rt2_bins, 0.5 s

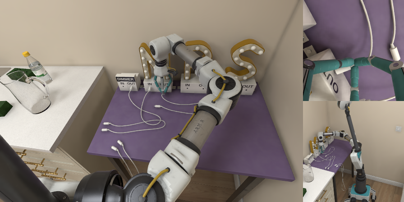R 690 -252 43, 3 -1 -100, -44 90 -2, 1, tips 0 -5 197, 4 4 198, -8 7 199. Base. Camera 7 -276 696, 68 11 -72, 2 -99 -13

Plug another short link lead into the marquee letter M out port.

0 131 126 129 128 128 128 173 128 143 119 110 117 114 145 118 114 128 128 128
